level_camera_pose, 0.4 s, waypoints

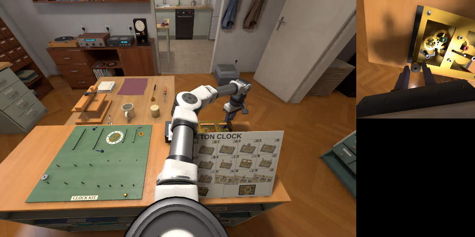R 306 581 571, -1 100 0, -89 -1 -46, 31. Base. Camera 662, 0 71 70, 100 0 0
R577645393499600500411499454031 B500500500

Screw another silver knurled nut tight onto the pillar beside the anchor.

R577645393500600500482500402031
